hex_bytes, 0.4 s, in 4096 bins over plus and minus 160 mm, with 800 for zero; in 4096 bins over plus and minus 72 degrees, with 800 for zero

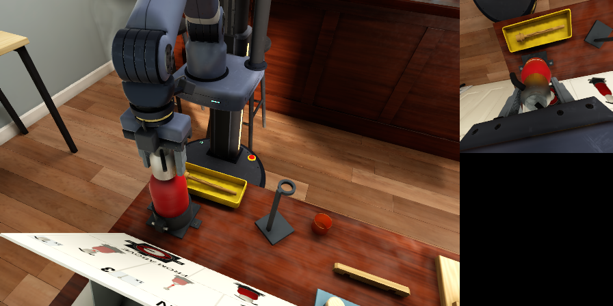R -115 402 360, 0 100 -1, 96 0 -28, 61. Camera 590, 3 71 70, 100 -4 0

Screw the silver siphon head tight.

8047F68078038057FACD7
